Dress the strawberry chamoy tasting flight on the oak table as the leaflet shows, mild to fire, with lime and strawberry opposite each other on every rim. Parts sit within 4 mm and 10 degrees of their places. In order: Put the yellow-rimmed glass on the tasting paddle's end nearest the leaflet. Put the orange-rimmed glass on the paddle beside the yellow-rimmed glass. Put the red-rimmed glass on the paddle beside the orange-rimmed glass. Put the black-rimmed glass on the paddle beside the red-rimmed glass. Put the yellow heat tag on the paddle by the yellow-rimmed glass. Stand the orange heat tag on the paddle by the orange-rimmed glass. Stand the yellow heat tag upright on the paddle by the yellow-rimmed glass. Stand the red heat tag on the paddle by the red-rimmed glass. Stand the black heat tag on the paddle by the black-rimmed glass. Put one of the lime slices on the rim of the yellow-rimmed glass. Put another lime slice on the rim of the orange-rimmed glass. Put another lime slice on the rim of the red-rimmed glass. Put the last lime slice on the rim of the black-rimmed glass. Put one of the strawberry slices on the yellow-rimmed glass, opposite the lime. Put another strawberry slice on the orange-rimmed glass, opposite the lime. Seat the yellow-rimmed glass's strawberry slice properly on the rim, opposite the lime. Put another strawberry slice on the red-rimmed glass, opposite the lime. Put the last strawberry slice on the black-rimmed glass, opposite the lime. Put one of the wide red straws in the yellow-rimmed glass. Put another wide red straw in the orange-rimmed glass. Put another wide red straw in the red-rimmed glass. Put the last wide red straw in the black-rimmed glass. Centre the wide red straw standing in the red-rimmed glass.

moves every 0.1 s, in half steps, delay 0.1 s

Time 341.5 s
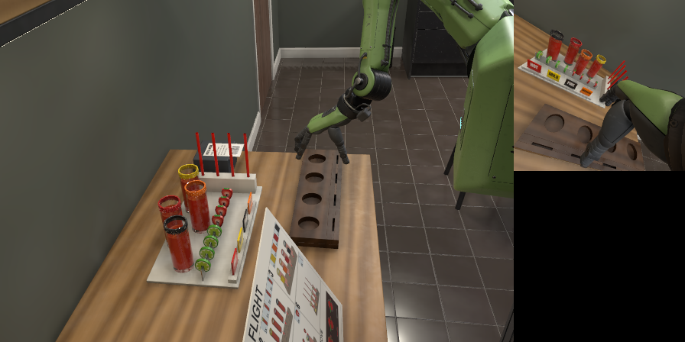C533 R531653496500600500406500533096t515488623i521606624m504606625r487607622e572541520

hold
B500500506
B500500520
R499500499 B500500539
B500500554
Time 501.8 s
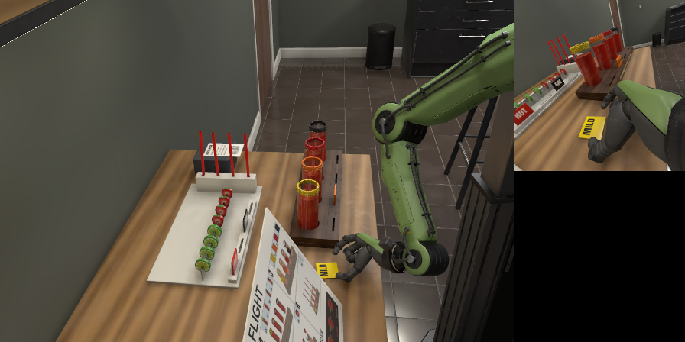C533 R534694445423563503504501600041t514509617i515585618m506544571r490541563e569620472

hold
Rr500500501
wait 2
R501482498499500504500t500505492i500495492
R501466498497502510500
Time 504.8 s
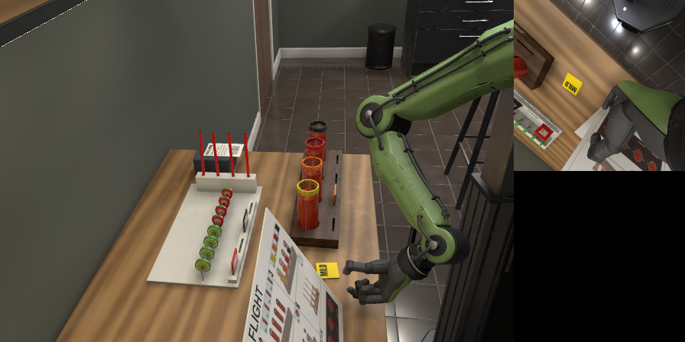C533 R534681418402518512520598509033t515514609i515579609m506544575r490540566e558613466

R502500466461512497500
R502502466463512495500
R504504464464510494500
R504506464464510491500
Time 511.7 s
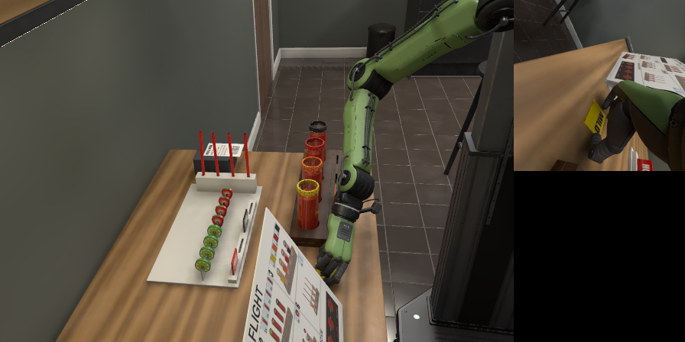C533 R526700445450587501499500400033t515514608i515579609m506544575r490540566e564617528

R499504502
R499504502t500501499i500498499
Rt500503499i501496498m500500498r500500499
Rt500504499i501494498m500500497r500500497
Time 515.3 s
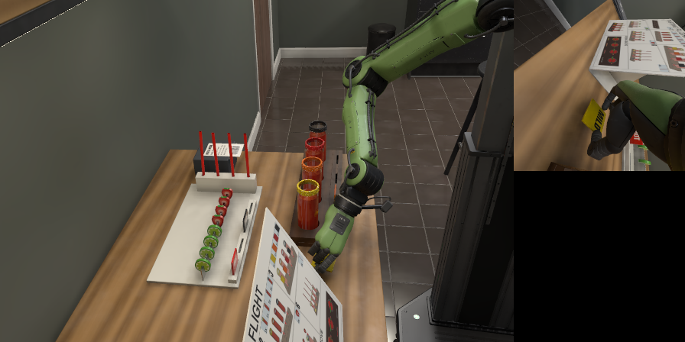C533 R524694448459589521463505407028t516518607i516576608m506545564r490542557e561615526

R499492508501522498500
R498494510501522498500
R498494510501524498500
R499494508502524501500
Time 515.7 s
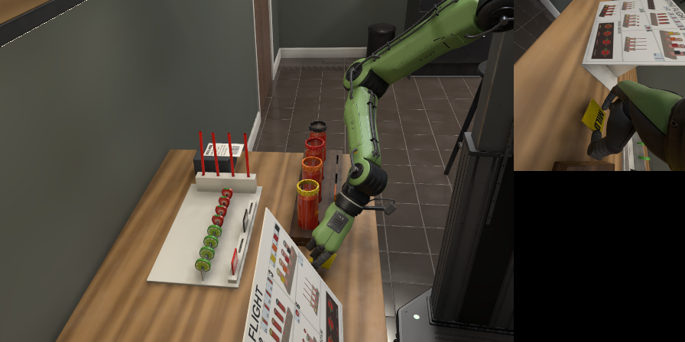C533 R524692450464589528448506415028t516518607i516576608m506545564r490542557e561616525

R499494508502522501500
R498494510500522500500
R500494511500522500500
R500494511502524501500
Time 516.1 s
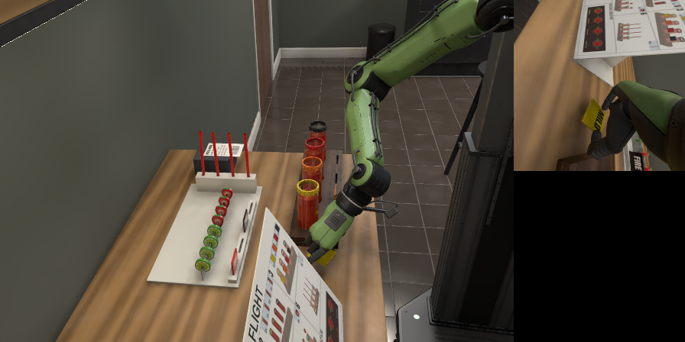C533 R523691452470589534435507425028t516518607i516576608m506545564r490542557e562618523

R501494512502524501500
R501492512502522501500
R501492512500522500500
R501492512499524502500
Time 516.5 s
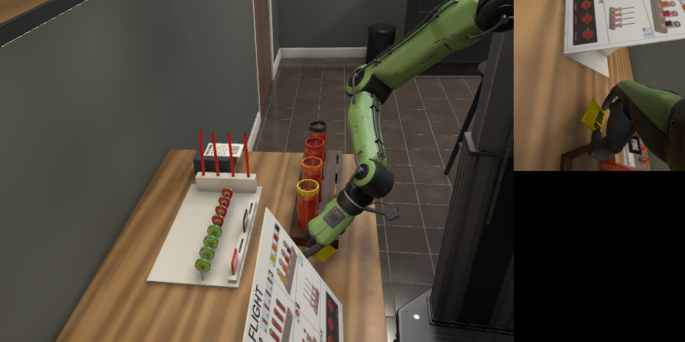C533 R524690455477589539422507438028t516518607i516576608m506545564r490542557e562619522

R501492513501524503500
R501492512501522503500
R501492512501522503500
R501492512501522503500
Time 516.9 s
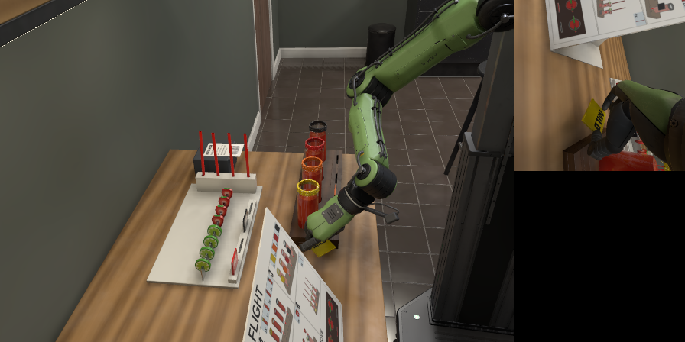C533 R524688458482589543413506452028t516518607i516576608m506545564r490542557e563620520

R501490512501524503500
R503490512501524503500
R504490511501522503500
R504488511501522503500
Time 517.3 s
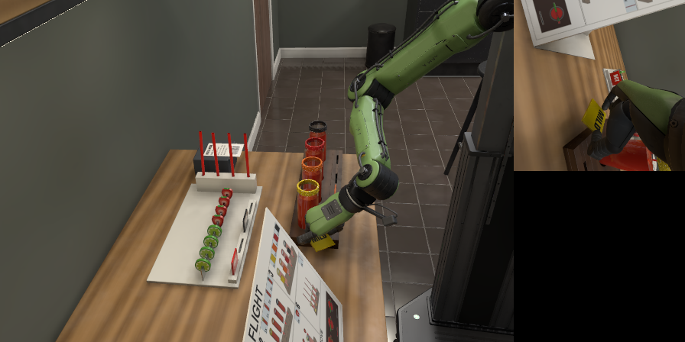C533 R525687460487588545406505465028t516518607i516576608m506545564r490542557e563621519

R502488510500522504500
R504488511500522504500
R504488511502522505500
R504486511502524505500
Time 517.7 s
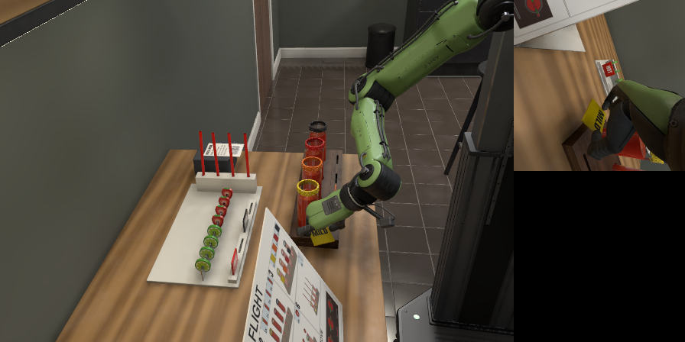C533 R526684462492588547402502480028t516518607i516576608m506545564r490542557e563622517

R505486509502524505500
R505488509502520505500
R504490506500516504500
R502492505501510503500
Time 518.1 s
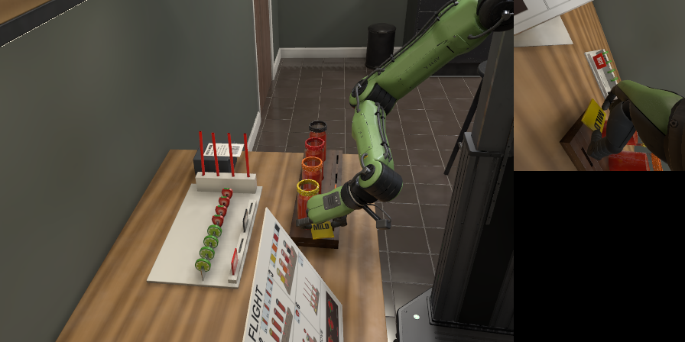C533 R527682464497587548400499495028t516518607i516576608m506545564r490542557e564624515

hold
hold
R500500500
hold
hold
hold
R501500498
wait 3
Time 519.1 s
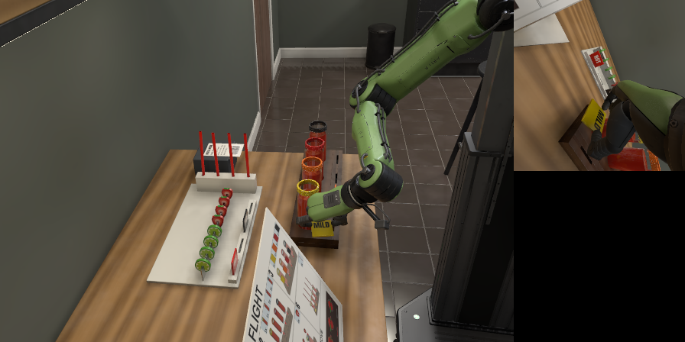C533 R527681465498587549400498499028t516518607i516576608m506545564r490542557e564624514

B500500505
B500500518
B500500537
R502500496 B500500553
R502500496500500500500 B500500562
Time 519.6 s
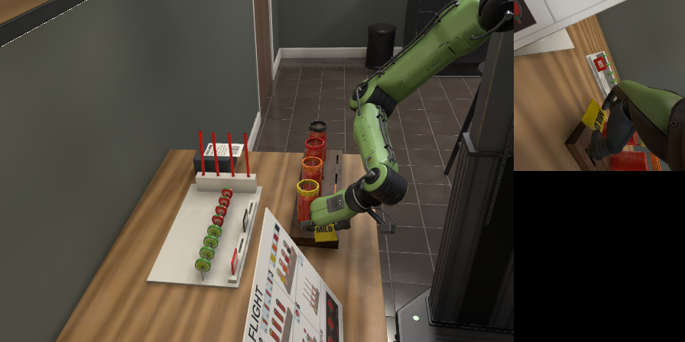C533 R529681458496587548400499494028t516518607i516576608m506545564r490542557e563624509

R502500496 B500500563
B499500556
B499500541
B499500522
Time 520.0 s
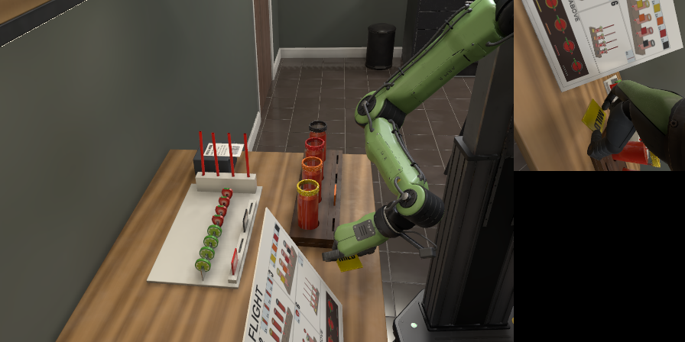C533 R539681433487587547403499475028t516518607i516576608m506545564r490542557e564624489

R499500504
hold
hold
hold
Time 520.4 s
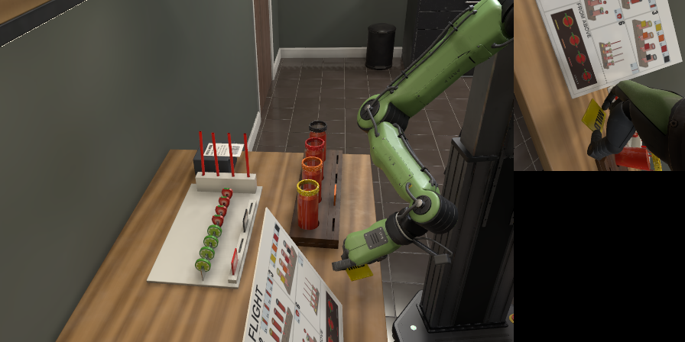C533 R541681431486587547404499473028t516518607i516576608m506545564r490542557e564624488

hold
R500512523500502500500
R498528544502506501500
R483544556502506501500
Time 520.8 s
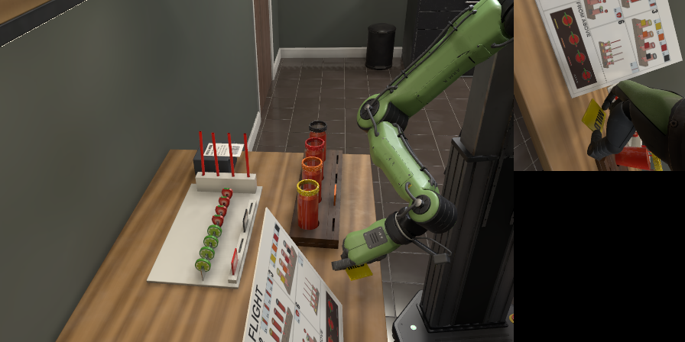C533 R541682432486587547404498473028t516518607i516576608m506545564r490542557e563624489

R470552550500506503500
R462554544500506503500
R465552534500506500500t500503500i500497500
R478542521498504499500t501501500i500498501m500499510r500498509
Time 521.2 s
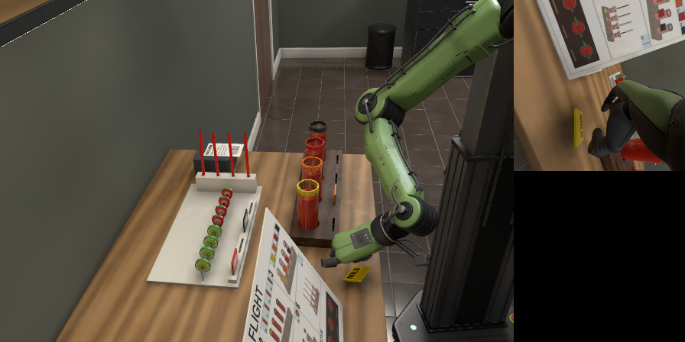C533 R536692443487587548403497478022t516521606i517571607m506545564r490542557e564623495

R492522507498502499500t501502500i500496501
R500504500t501504500i500496501
Ri500495500m500500503
R500500500t500504500i500495500
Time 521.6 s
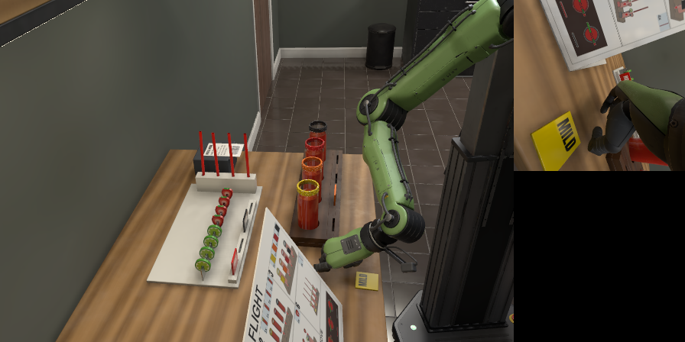C533 R533698445489587548402498480017t517523606i517567608m506544573r490540566e565624495

Rt500503500i500495500
Rt500503500i500495500
Rt501503500i501495500
Rt501503500i501495500
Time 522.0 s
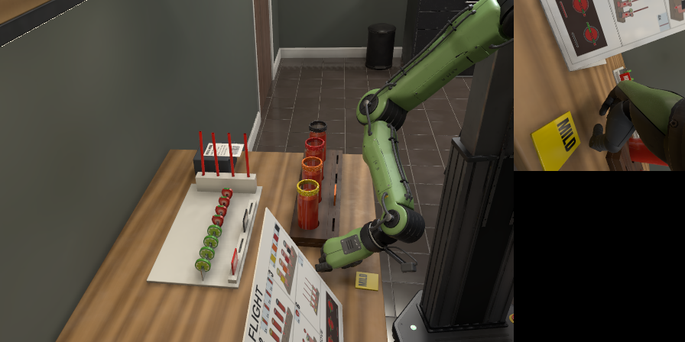C533 R533698445488587548402498480009t517529606i518561608m506543574r490540566e565624495

Rt500504500i500495500
Rt500504500i501495500
Rt500504500i501495500
Rt500504500i501495499
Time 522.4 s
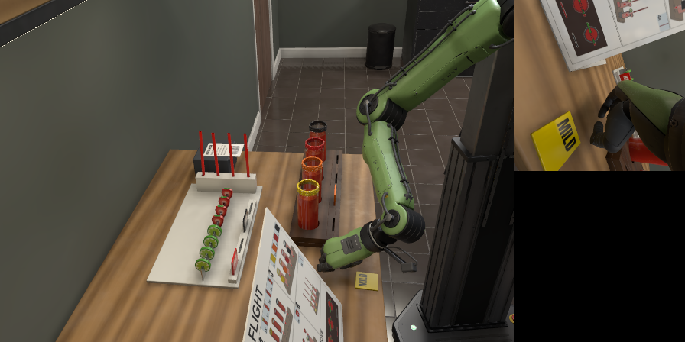C533 R533698445488587548402498480002t518532606i519556608m506543574r490540566e565624495

Rt500504500
R500498500t500499500i499505500
R501484498504500501500t500491500i498516500
R502468497510500503500t499482501i497522500
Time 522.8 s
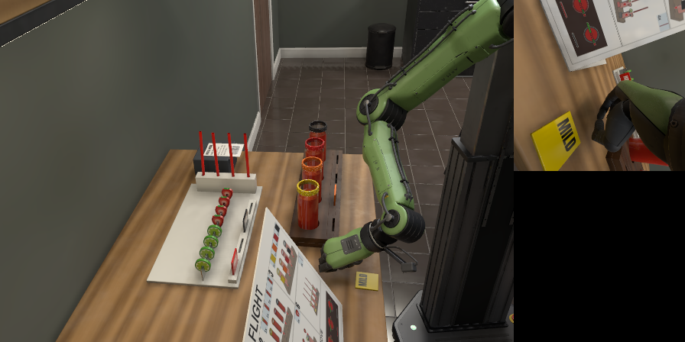C533 R533698445488587548402498480000t518536606i519552607m506544574r490540566e564624495

R511460493510492503500t498481503i497521502
R521462486507482498500t498487502i498514502
R532470479503472493500t499493501
R538478472499466489500
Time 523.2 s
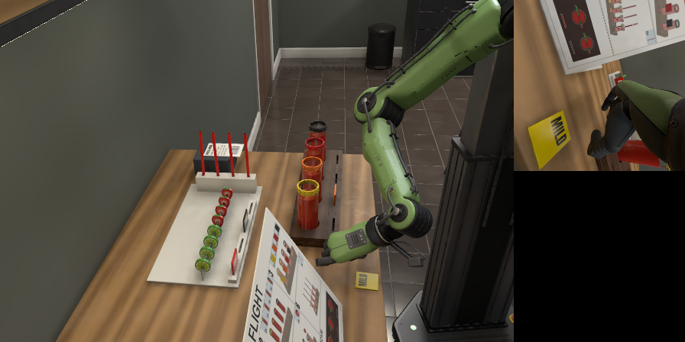C533 R535691444485584552403499474029t516517609i516577609m506544574r490540566e563622495

R536486465496462489500
R529490457496460489500
R518496448496460489500
R511500442495460491500
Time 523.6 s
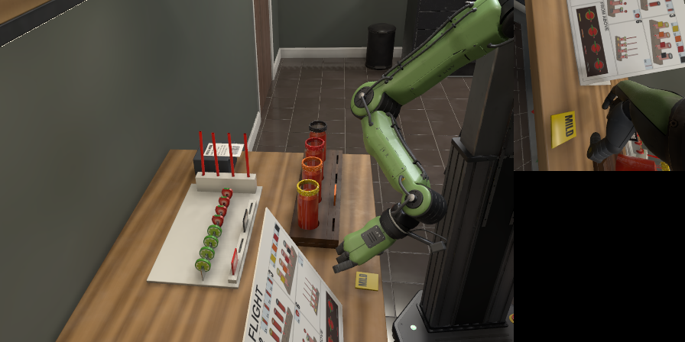C533 R541687437478586546414505450033t516514609i516580610m506544574r490540566e561620497

R504502437493460492500
R499502438494460495500
R497502436493460497500
R496504438493460499500
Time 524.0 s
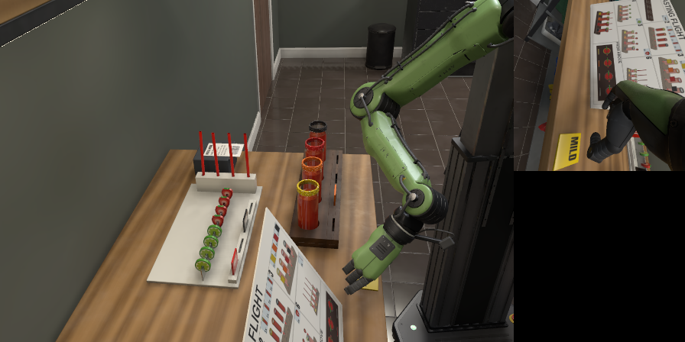C533 R542687424471589535432507427033t516514609i516580610m506544574r490540566e561620495

R497504439493460499500
R498502445492462501500
R499500453493468502500
R499498463493476502500
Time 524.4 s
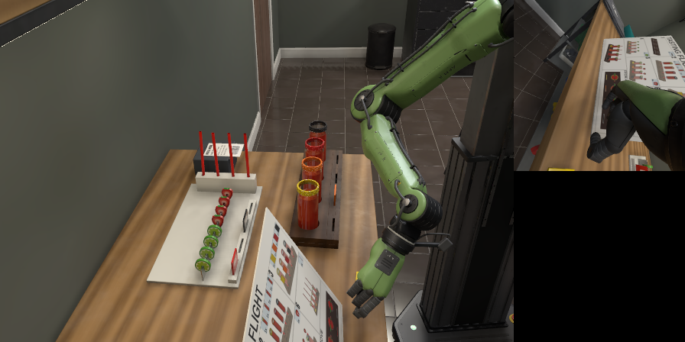C533 R541688411463590522455503411033t516514609i516580610m506544574r490540566e561620493

R500498477496486502500
hold
R501500498
hold
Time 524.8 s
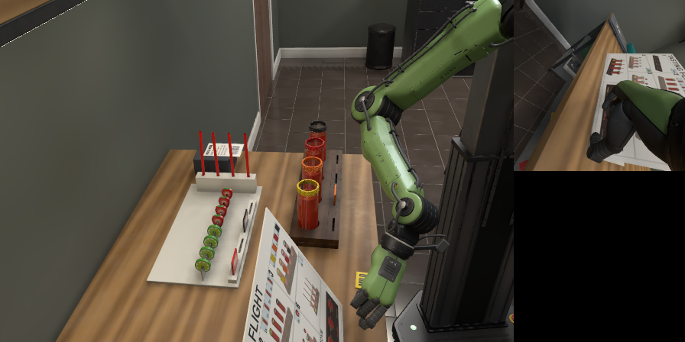C533 R541688405460590515466500406033t516514609i516580610m506544574r490540566e561620491

hold
hold
hold
R499498502
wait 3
B498500501
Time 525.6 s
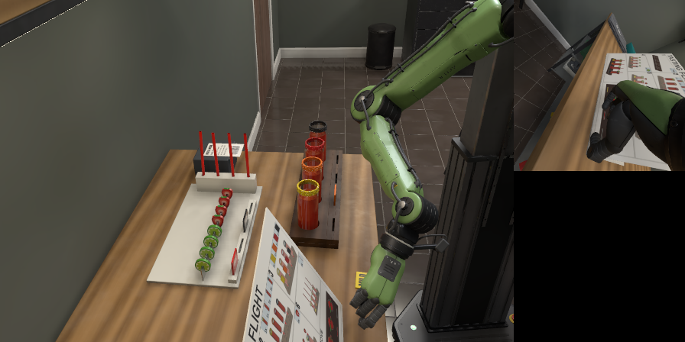C533 R541688405460590515466500406033t516514609i516580610m506544574r490540566e560620492

B489500504
R502500501 B474500510
B459499517
B448499523
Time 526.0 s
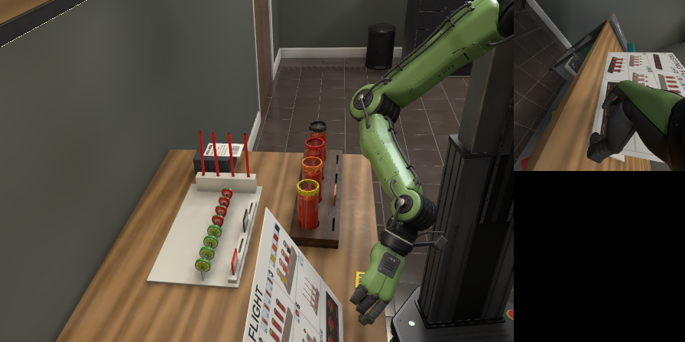C533 R542688410459590515467501406033t516514609i516580610m506544574r490540566e560620496

R501496506 B441498524
B438498524
B441498522
B449499518
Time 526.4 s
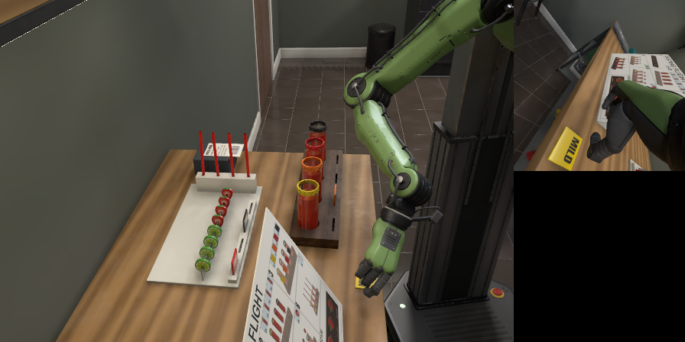C533 R547688427459590511473500404033t516514609i516580610m506544574r490540566e559620512

R500500500 B460499514
B473499509
hold
hold
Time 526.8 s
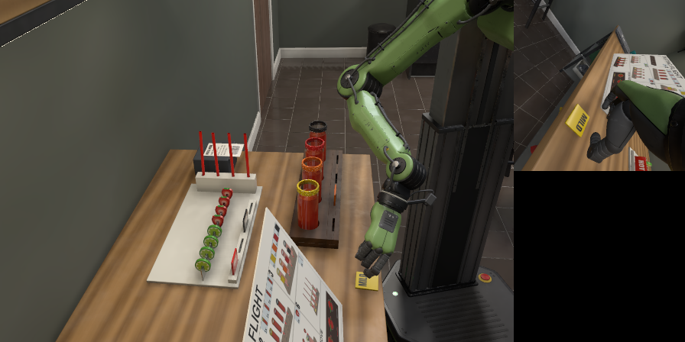C533 R548687438458590509477500403033t516514609i516580610m506544574r490540566e558620524

hold
hold
hold
R500500503 B500500500
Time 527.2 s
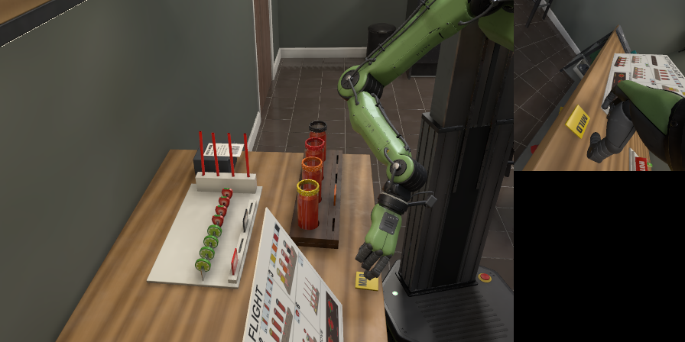C533 R548688437458590510477500403033t516514609i516580610m506544574r490540566e558620525

R497516500500500497500
R493534496499500496500
R494546497499500493500
R497548500497500491500
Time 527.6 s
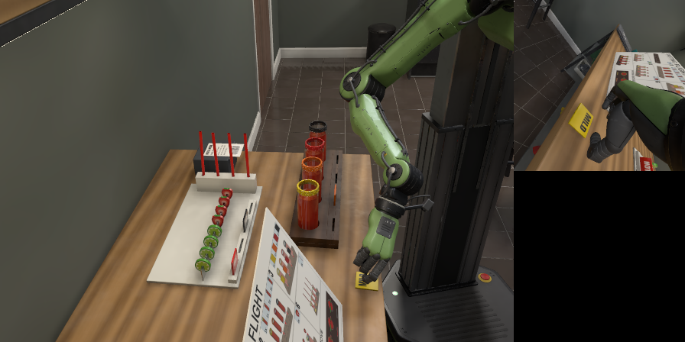C533 R547692437460591510477500403033t516514609i516580610m506544574r490540566e559622525

R499538501
R500524500499500496500
R500514497
R500512500499500499500
